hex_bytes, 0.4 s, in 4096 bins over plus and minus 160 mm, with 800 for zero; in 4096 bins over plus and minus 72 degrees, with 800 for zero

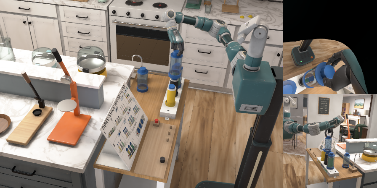R 234 960 1705, 0 100 0, 43 0 -90, 34, tips 14 21 124, 24 70 125, 5 71 125, -10 43 56, -22 42 51. Base. Camera 2185, 1 60 80, 100 -2 0

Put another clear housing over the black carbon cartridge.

7E78158A0800800800CBC800800800800800800800800800800800800800800800800800800
